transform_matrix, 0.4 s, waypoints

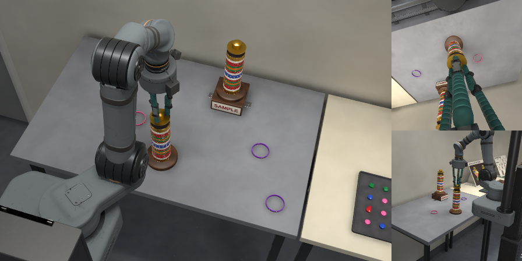R 445 -87 236, 0 0 -100, -48 88 0, 29. Base. Camera -396 -417 1388, 57 15 -81, 29 -96 3
matrix: -0.875 -0.484 -0.001 0.445 -0.484 0.875 -0.002 -0.087 0.002 -0.002 -1.000 0.236; gripper: 0.029
base: 0.000 0.000 0.000

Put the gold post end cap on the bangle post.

matrix: -0.994 -0.111 -0.001 0.446 -0.111 0.994 -0.001 -0.087 0.001 -0.001 -1.000 0.235; gripper: 0.044
